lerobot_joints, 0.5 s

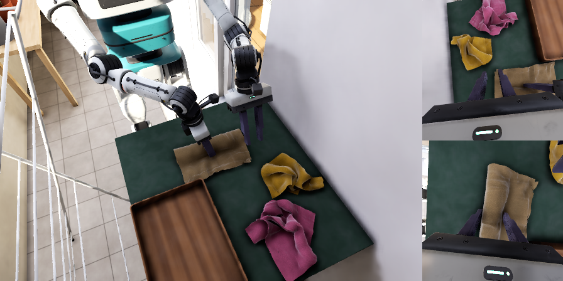R joints 58 -14 -43 42 37 -85 -51, 560 89 16, 4 23 -97, 100 -1 4, 63. L joints 49 17 -28 80 26 -94 23, 649 215 107, 42 -1 -91, 0 -100 1, 33. Torso joints 377. Base. Camera 1050 -75 784, -54 19 -82, 38 92 -3
{"right_j1.pos": 57.9, "right_j2.pos": -14.4, "right_j3.pos": -42.7, "right_j4.pos": 42.1, "right_j5.pos": 37.3, "right_j6.pos": -85.3, "right_j7.pos": -50.5, "right_grip.pos": 49, "left_j1.pos": 49.0, "left_j2.pos": 17.4, "left_j3.pos": -27.9, "left_j4.pos": 79.5, "left_j5.pos": 26.2, "left_j6.pos": -93.7, "left_j7.pos": 22.7, "left_grip.pos": 26, "t1.pos": 377.2, "forward.pos": 0.0, "left.pos": 0.0, "turn_left.pos": 0.0}

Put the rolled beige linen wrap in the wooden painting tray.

{"right_j1.pos": 59.8, "right_j2.pos": -15.5, "right_j3.pos": -42.1, "right_j4.pos": 37.7, "right_j5.pos": 37.6, "right_j6.pos": -83.5, "right_j7.pos": -52.3, "right_grip.pos": 33, "left_j1.pos": 49.1, "left_j2.pos": 17.4, "left_j3.pos": -27.9, "left_j4.pos": 79.6, "left_j5.pos": 26.2, "left_j6.pos": -93.8, "left_j7.pos": 22.8, "left_grip.pos": 26, "t1.pos": 377.0, "forward.pos": 0.0, "left.pos": 0.0, "turn_left.pos": 0.0}
